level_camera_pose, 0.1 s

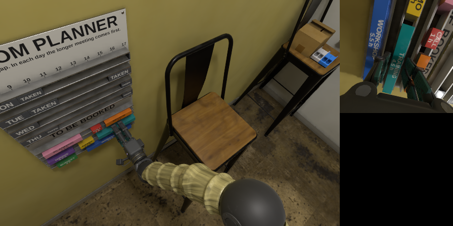R -137 814 426, -61 1 80, 0 -100 0, 40. Base. Camera 1633, 9 84 54, 99 -11 0
R466704356439501580500400500040 B500500500

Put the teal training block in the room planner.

R466704357439501580500400500000
